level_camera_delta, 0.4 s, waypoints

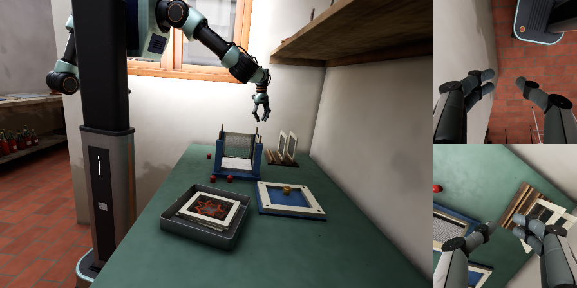R 267 205 1257, 12 99 5, 86 -13 49, 23, tips 0 -21 146, 12 19 146, -12 19 147. L -568 230 1342, -1 100 4, -20 4 -98, 32, tips 0 25 145, 12 -24 147, -12 -24 147. Base. Camera 437, 2 28 96, 100 -7 0

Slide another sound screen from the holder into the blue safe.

R504506513498500501499t500501500i500500500m500500500 L504503512498500501501t500500500i500500500m500500500 B523497530
